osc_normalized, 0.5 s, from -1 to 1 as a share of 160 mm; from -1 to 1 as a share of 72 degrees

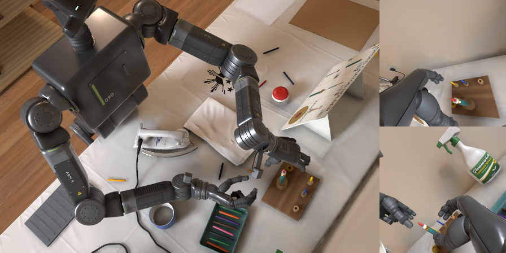R 543 58 119, 40 92 0, 92 -40 -1, 35, tips 15 22 124, 24 72 125, 6 72 125, -10 40 66, -22 39 60. L 603 162 178, -4 6 -100, -83 -56 0, 95, tips 15 7 124, 23 -102 125, 6 -103 126, -10 -40 66, -21 -39 59. Base. Camera 794 -282 1270, -41 29 -86, 75 65 -14

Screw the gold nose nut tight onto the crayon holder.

[-0.001, 0.006, 0.000, 0.000, 0.000, 0.000, 0.26, 0.000, 0.000, 0.000, 0.000, 0.000, 0.000, 0.000, 0.000, 0.000, 0.000, 0.000, 0.000, 0.000, 0.000, 0.000, -0.035, 0.338, -0.010, -0.045, -0.024, -0.067, -0.01, 0.002, -0.123, -0.004, -0.001, 0.116, -0.004, -0.001, 0.112, 0.000, 0.000, 0.000, 0.000, 0.000, 0.000, 0.000, 0.000, 0.000, 0.000]
